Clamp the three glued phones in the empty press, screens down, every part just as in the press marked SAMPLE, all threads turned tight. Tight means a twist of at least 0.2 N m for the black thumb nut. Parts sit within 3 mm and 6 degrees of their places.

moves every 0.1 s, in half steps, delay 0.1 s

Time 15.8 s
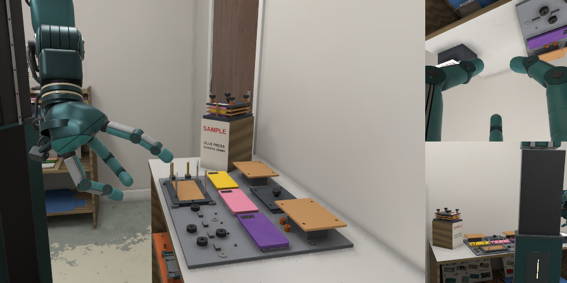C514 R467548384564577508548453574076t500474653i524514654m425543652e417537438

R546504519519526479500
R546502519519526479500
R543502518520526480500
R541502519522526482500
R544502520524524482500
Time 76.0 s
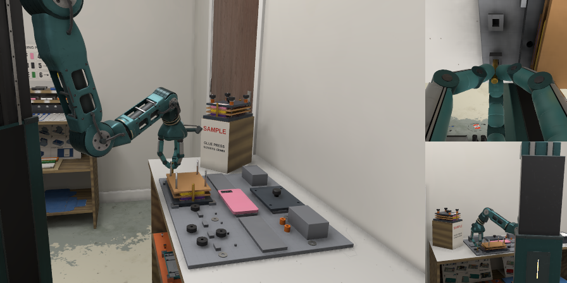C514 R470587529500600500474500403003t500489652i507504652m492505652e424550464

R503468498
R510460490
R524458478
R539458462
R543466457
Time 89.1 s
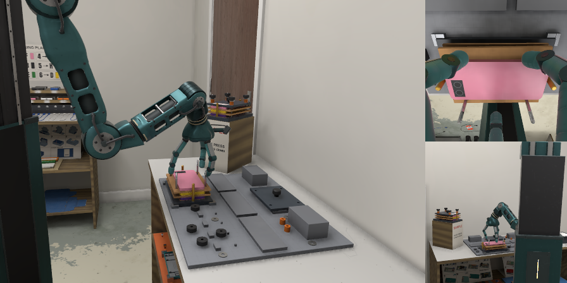C514 R492580501500600500473500404104t500450653i541524653m429541653e432549459

Rt500482500i518510499
Rt500482500i516509499
Rt500487500i512507499
R510500497500502500500t500509501i494496500m504498500
R530498493500506500500t500518500m509495500
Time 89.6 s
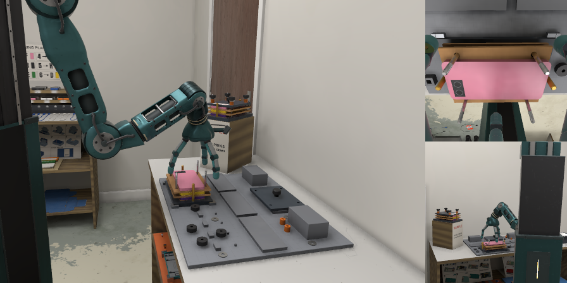C514 R492580501500600500473500404148t500418653i570541652m428542653e432549459

R555498490500512500500t500514499m510494500
R578498485500516500500t500505498i492496499m509495499
R593498482500520500500t500501499i491495499m509495499
R599498480500522500500t500502500i491495500m510494500
R601498479500522500500t500504500i490494500m511494500
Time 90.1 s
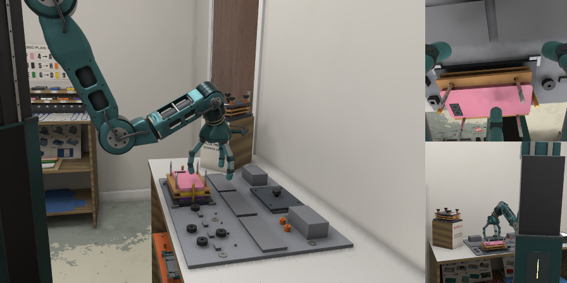C514 R508580498500600500462500407115t500435652i556532652m441534652e443545460

R601496479500522497500t500506500i489494500m511494500
R601496479500522497500t500508500i490494500m510494500
R601496479500522497500t500508500i490494500m511494500
R601496479500520500500t500508500i490494500m511494500
R598498481500520500500t500508500i490494500m510494500
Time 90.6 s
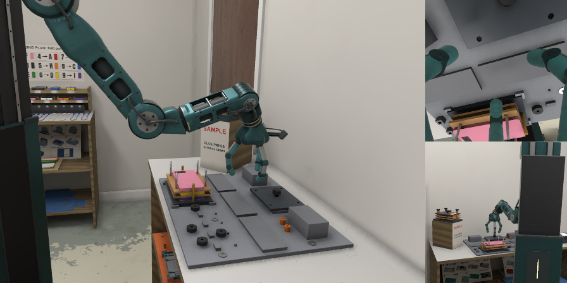C514 R535579492500600500445500417086t500444652i541524653m457525652e462534462

R583504485500518497500t500509500i490494500m510494500
R553514488500512497500t500512500i495497500m510494500
R525518494500506497500t500512500i496497500m504498500
R509512499t500512500i496498500m504498500
Rt500501499i497498499m503498499
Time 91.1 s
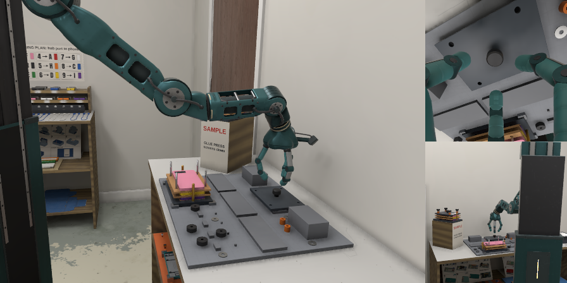C514 R552581488499600500434500425055t500460652i529517653m471517652e476521462

Rt500507498i488493496m513493496
Rt500504500i499500500m502499500
Rt500503501
Rt500502501
R501512502
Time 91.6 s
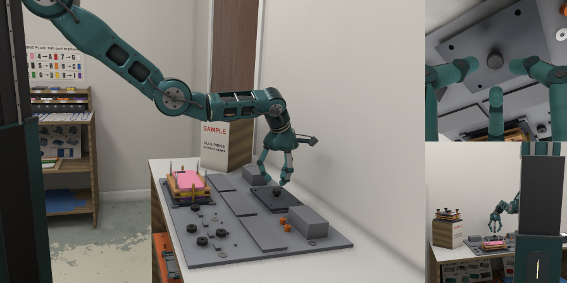C514 R553582488500600501434500425041t500468652i524514652m476514652e476521462

R501526504
R500536503
R501536502499500498500
R502530499
R500524500
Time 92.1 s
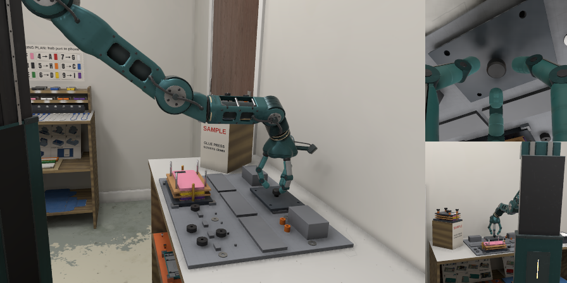C514 R553589488500600500434500425044t500470652i526515652m474515652e477520462

R500514500500500500500
R500506500
hold
hold
Rt500501500i499499500m501500500
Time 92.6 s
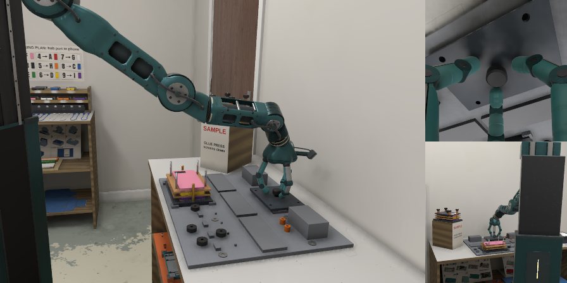C514 R553592489500600500434500425044t500470652i526515652m474515652e478518463

Rt500504500i496498500m504498500
Rt500504500
Rt500504500i496498500m504498500
Rt500504500i496498500m504498500
Rt500504500i496498500m504498500
Rt500504500i496498500m504498500
